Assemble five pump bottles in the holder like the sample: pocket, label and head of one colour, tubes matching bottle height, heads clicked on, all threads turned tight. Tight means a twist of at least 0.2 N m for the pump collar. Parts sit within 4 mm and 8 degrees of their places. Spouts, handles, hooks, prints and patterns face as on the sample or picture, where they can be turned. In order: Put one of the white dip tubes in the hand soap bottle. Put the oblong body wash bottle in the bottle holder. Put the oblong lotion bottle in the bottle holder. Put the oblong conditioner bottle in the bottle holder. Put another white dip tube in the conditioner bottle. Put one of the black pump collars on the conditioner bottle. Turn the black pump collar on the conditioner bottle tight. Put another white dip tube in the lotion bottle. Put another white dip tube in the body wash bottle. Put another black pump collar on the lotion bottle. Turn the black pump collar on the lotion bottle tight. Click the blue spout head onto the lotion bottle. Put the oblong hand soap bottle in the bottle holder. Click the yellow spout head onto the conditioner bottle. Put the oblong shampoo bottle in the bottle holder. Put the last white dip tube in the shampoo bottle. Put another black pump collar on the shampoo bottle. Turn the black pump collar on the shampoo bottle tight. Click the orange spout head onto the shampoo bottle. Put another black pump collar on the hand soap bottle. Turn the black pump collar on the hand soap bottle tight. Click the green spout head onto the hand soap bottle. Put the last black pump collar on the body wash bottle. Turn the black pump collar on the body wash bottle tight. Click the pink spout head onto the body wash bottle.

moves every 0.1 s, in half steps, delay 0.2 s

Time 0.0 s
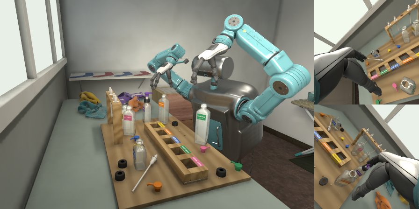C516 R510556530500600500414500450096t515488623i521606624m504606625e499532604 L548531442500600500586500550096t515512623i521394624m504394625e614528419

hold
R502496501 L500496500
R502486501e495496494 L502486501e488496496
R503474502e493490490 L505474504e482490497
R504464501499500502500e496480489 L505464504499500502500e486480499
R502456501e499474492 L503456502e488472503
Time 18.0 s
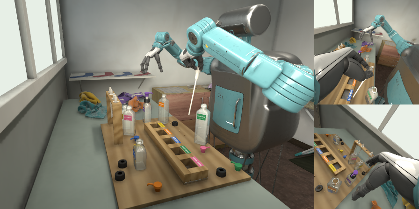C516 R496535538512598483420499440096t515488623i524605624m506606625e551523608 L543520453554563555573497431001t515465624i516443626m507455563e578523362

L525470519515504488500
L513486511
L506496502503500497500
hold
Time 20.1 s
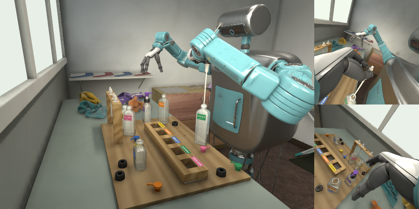C516 R496535538512598483420500440096t515488623i524605624m506606625e551523608 L552517460566541563570499428001t515465624i516443626m507455563e578529362

L500588500
L498588499
L500588500
L500584500e518536498
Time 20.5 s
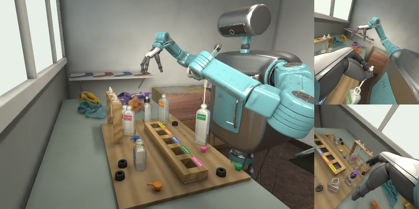C516 R496535538512598483420500440096t515488623i524605624m506606625e551523608 L552534460566541563570499429001t515465624i516443626m507455563e582538361

L500574500e515528499
L500562500
L500550500
L500538500
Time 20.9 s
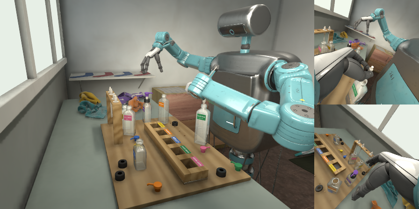C516 R496535538512598483420500440096t515488623i524605624m506606625e551523608 L552551460566541563570499428001t515465624i516443626m507455563e585546361

L498528499
L500520500
L500510500
hold
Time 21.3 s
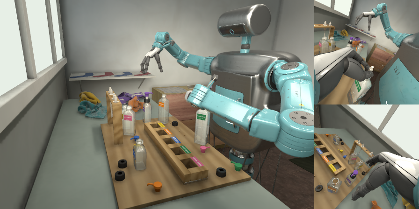C516 R496535538512598483420499440096t515488623i524605624m506606625e551523608 L552558460565541563570499429001t515465624i516443626m507455563e587550361

hold
Rt500505501i500492501m500494500 Lt500493498i501507498
Rt500510501i500486501m500489500 Lt500499500i500501500
Rt500512501i500486501m500488500 Lt500501500i500499500
Rt500513500i500489500m500488500 Lt500502500i500498500
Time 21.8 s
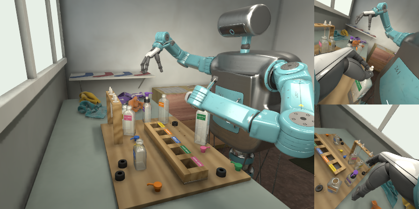C516 R496535538512598483420500440096t515489623i524604625m506605625e551523608 L552559460565541563570499429001t515465624i516443626m507455563e587551362

Rt500512500i500489500m500488500 Lt500502500i500498500
Rt500512500i500489500m500488500 Lt500503500i500497500
Rt500513500i500489500m500488500 Lt500509500i499491500m500502503
Rt500512500i500490500m500488500 Lt499516499i499486499m500501504
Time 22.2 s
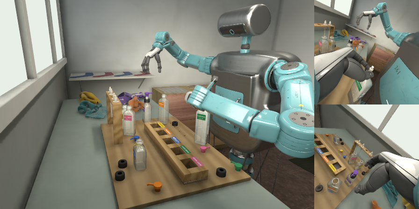C516 R496535538512598483420500440069t515504624i524587626m506590625e551523608 L552559460565541563570499429004t516467625i516441626m507455563e587551362

Rt500509500i500495500m500495500 Li499487499m500501508
Rt500502500i500497500m500495500 Lt500508500m500500504
Rt500502500 Lt500503500i500497500m500500506
Rt500505499i500495499m500496499 Lm500500505
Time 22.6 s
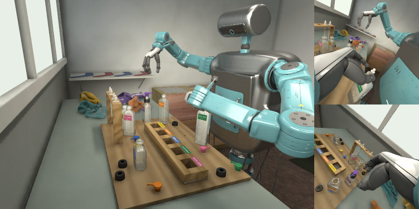C516 R496535538512598483420500440043t515518624i524575626m506576625e551523608 L552559460565541563570499429022t515480624i515429625m507456567e587551362

Rt500501500i500499500m500499500 Lt499501500
Rt500505499i500497499m500497499
Rt500499500i500502500m501500500 Lt499500500
hold
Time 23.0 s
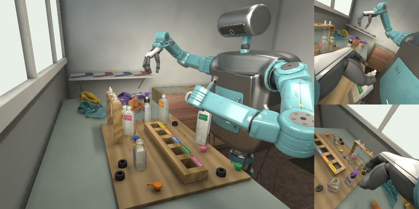C516 R496535538512598483420500440037t515521624i524572625m506573625e551523608 L552559460565541563570499429027t515483624i515426625m507456574e587551362

R498502495500496500500m500501501 L499492497
R493508485502488501500 L496480494t499499500
R485514471503478503500 L492466480497496501500t500498500
R478520459503470503500 L491456459494492506500
R477522452503464503500 L496456437487486512500
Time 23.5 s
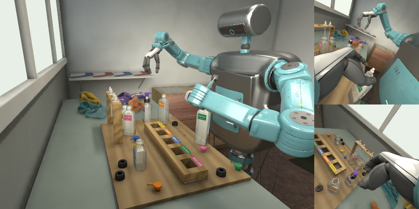C516 R495536536512598484422500437038t515521624i524573625m506573625e549523608 L551557460565541563570499429027t515483624i515426625m507456574e587550361

R477522450503462503500 L502466420483480518500e569446460
R477524452502462505500 L507476413479476518500
R477524452502462505500 L508478410477476517500
R475524451502462505500 L508480410476476515500
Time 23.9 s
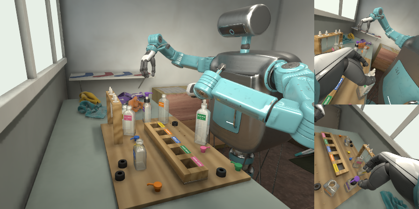C516 R490540527514599490440500420038t515521624i524573625m506573626e539524602 L550549448555551566577499436025t515481624i515426625m507456574e596541355

R475524451502462505500 L507480412476476515500
R477524452502464505500 L509480412476476515500
R477524452502464505500 L509480412475476512500
R477522452500462506500 L507480412473476510500
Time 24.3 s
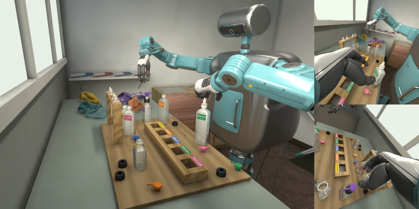C516 R485545517512599495465500406038t515521624i524573625m506573626e528525593 L551546429536568564587499451025t515481624i515426625m507456574e614532350

R477522452500462506500 L506480411473476510500
R476524454500462506500e462502444 L507480413473476510500
R477524452500464506500 L507480413471474509500
R476522454500464506500 L507482413470474507500
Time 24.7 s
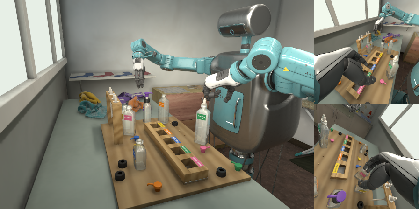C516 R480550507509600499491500400038t515521624i524573625m506573626e518528582 L552542410519582555595499468025t515481624i515426625m507456574e629526350

R476522454500462506500 L507482413471476505500
R474524453500462506500 L506482415472476503500
R477524452500462506500 L505482417472476503500
R477524452498462506500 L503484429476478502500
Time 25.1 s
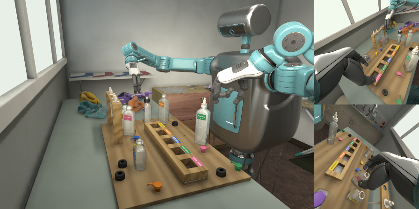C516 R475555497505600501519500402038t515521624i524573625m506573626e511529569 L553538391506592539599500486025t515481624i515426625m507456574e638523352

R477522452498464506500 L503490448483484500500
R479520457498468506500 L502494469487492500500
R484516467499474504500 L500498487494496500500
R490510480499482502500
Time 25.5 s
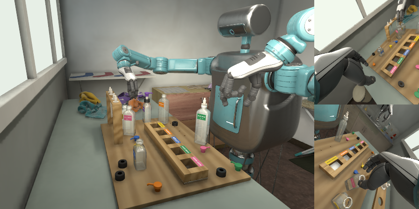C516 R470560487502600500545500410038t515521624i524573625m506573626e506529552 L554535376500597523600500501025t515481624i515426625m507456574e641523353

R494504492
hold
hold
hold
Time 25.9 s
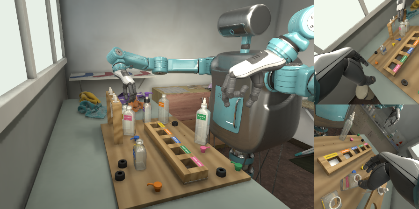C516 R467562482500600500557500418038t515521624i524573625m506573626e505529542 L554535374499598521600500503025t515481624i515426625m507456574e641523353

R500514500
R498528499
R498544499 L500500500
R498548499
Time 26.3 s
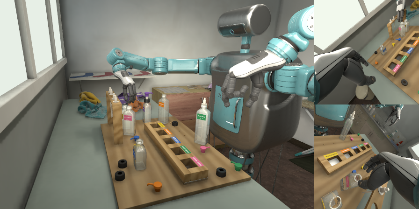C516 R467564482500600500556500417038t515521624i524573625m506573626e505529542 L554535374499598521600500503025t515481624i515426625m507456574e641523353

R500542500
R500528500
R500514500
hold
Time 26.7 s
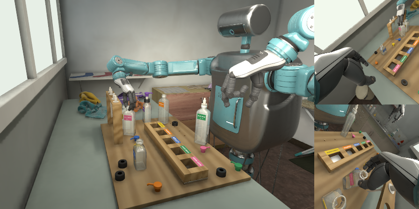C516 R467573482500600500556500417038t515521624i524573625m506573626e505534542 L554535374499598521600500503025t515481624i515426625m507456574e641523353

hold
Rt500502500i500498500m500497499
Rt500504500i500496500m500494499
hold
Rt500504500i500496500m500496500
Ri500496500m500496500
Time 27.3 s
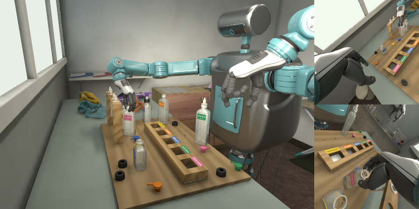C516 R467574482500600500556500417034t515522624i524572625m506571625e505535543 L554535374499598521600500503025t515481624i515426625m507456574e641523353

Rt500503500i500496500m500496500
Rt500503500i500496500m500496500
Rt500503500i500496500m500496500
Rt500503500i500496500m500496500
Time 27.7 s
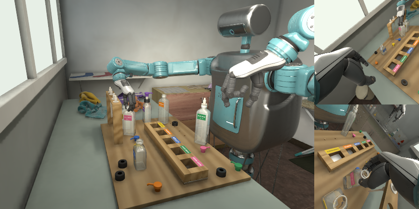C516 R467574482500600500556500417025t515526624i524567625m506565625e505535543 L554535374499598521600500503025t515481624i515426625m507456574e641523353

Rt500498500i500501500m500496500
Rt500503500i500499500m500499500
R500502500t501511497i499495498m500497498
Rt501517496i499492498m500496498
